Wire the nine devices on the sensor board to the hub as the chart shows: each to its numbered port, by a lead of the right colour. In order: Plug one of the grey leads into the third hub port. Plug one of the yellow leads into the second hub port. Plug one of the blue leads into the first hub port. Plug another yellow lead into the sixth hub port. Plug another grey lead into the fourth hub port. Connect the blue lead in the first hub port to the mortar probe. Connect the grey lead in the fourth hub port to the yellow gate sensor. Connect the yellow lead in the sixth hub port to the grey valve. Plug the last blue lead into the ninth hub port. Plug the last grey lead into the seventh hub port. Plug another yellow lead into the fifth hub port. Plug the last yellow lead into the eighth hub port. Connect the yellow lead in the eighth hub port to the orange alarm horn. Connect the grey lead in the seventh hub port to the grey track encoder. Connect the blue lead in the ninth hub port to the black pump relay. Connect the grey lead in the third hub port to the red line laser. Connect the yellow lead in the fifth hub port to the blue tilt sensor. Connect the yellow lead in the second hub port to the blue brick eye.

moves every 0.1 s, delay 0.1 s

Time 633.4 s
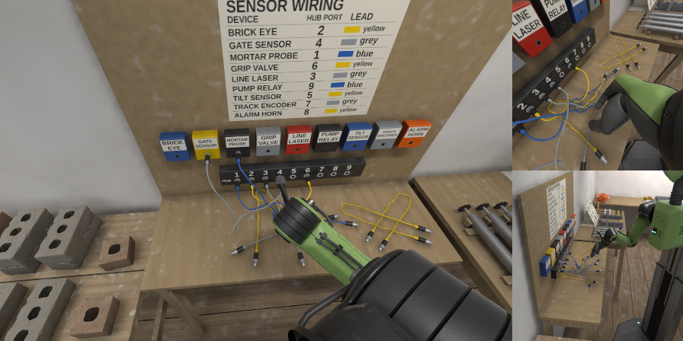C546 R521639341456580541589532533015t515526624i515568626m507543574r490541566e573625277 E466546

hold
hold
hold
B500500502
B500500509
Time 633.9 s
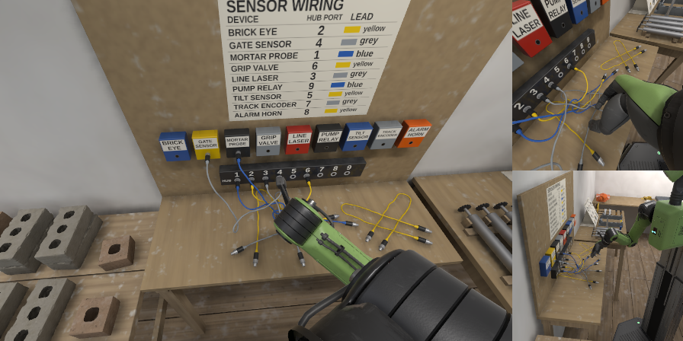C546 R521639341457580541589531533015t515526624i515568626m507543574r490541566e574624277 E466546

B500500518
B500500527
B500500534
R499500500 B500500542
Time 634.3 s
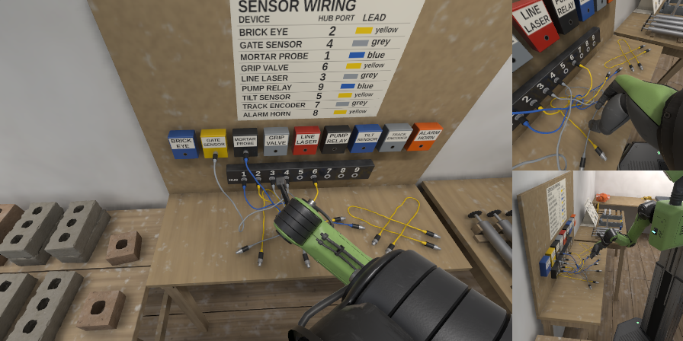C546 R521639341457580541589531533015t515526624i515568626m507543574r490541566e574624277 E466546

R499500500500500500500 B500500549
B500500556
B500500562
R499500500 B500500567
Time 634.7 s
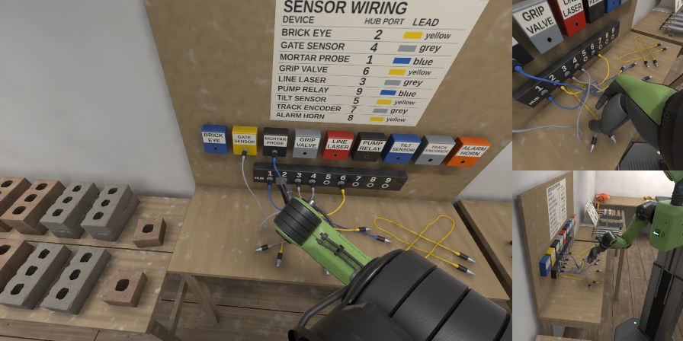C546 R521639341457580541589531533015t515526624i515568626m507543574r490541566e573625278 E466546

B500500571
B500500575
B500500579
R499500500 B500500581
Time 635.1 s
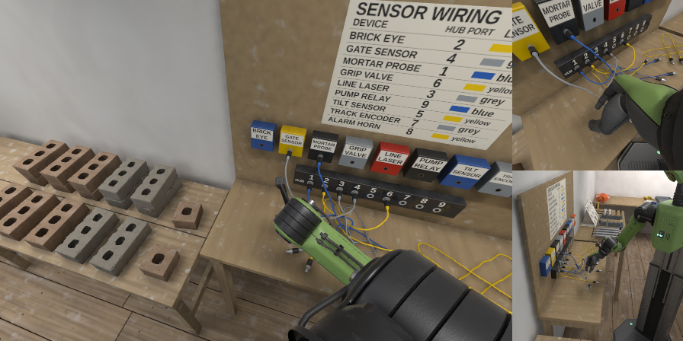C546 R521639341457580540589531533015t515526624i515568626m507543574r490541566e574625277 E466546

B500500582
B500500583
B500500583
B500500582
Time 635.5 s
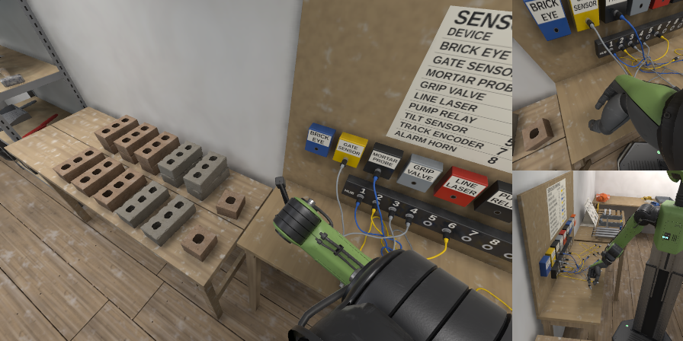C546 R521639341457580540589532533015t515526624i515568626m507543574r490541566e572625279 E466546

B500500579
B500500576
B500500572
B500500568
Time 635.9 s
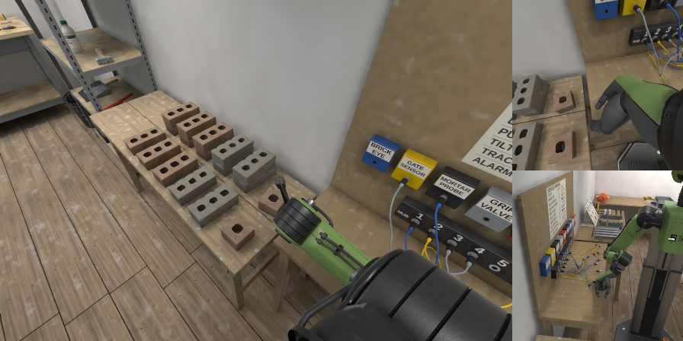C546 R521639341457581540589532533015t515526624i515568626m507543574r490541566e574625277 E466546

B500500563
B500500557
B500500550
B500500543
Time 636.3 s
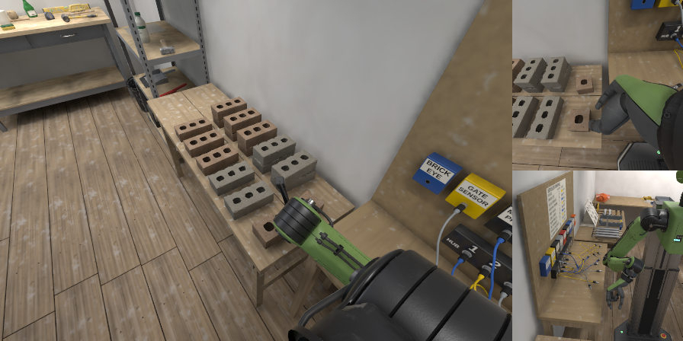C546 R521639341457581540589532533015t515526624i515568626m507543574r490541566e573625278 E466546

B500500535
R501500499 B500500527
B500500519
B500500511
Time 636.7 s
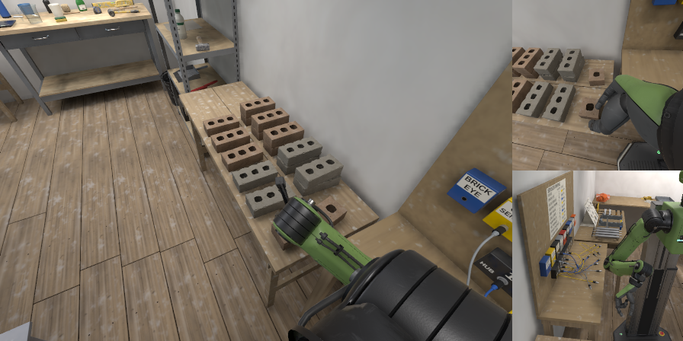C546 R521639341457581541589531533015t515526624i515568626m507543574r490541566e574625277 E466546

B498500503
R500500500 B491500494
B480500484
B468501475
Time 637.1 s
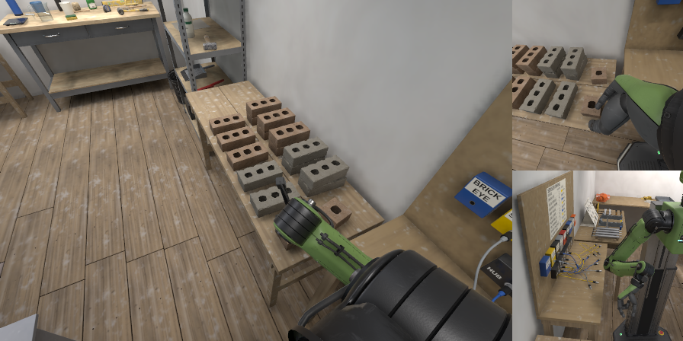C546 R521639341457581540589531533015t515526624i515568626m507543574r490541566e575624276 E466546

R503498496 B458501467
B449502462
B442502457
B437503453
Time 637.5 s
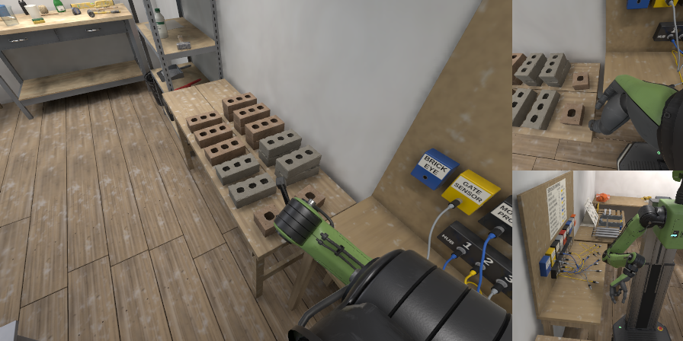C546 R521639341457581541589531533015t515526624i515568626m507543574r490541566e574624276 E466546

B435503451
R501499499 B435503452
B437503454
B442502457
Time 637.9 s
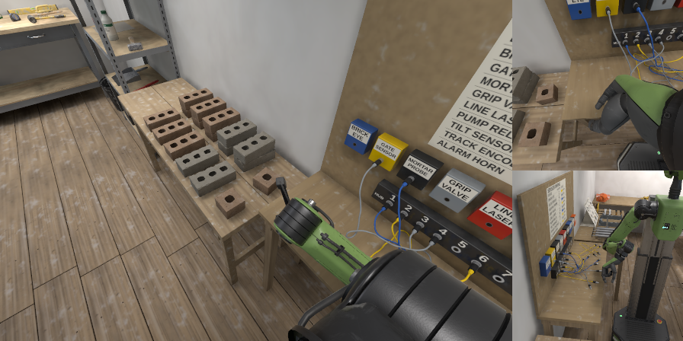C546 R521639341457580541589531533015t515526624i515568626m507543574r490541566e574624277 E466546

B449502463
B457502468
B467501475
B478501485
